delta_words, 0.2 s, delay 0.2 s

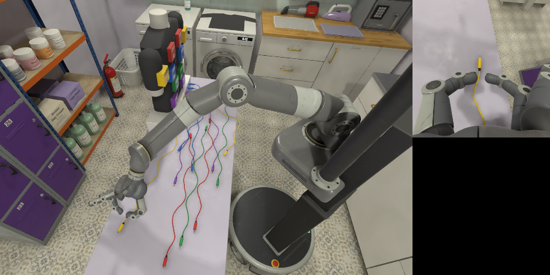R -298 835 296, -32 78 -54, -93 -15 34, 14, tips 0 -20 158, 30 125 157, 0 18 160, -30 125 157. Base. Camera 887, 3 76 64, 100 -3 0

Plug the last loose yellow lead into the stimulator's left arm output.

R left 7 down 16 near 14 tipaway 0 close 1t500500499i500500500m500500500r500499500
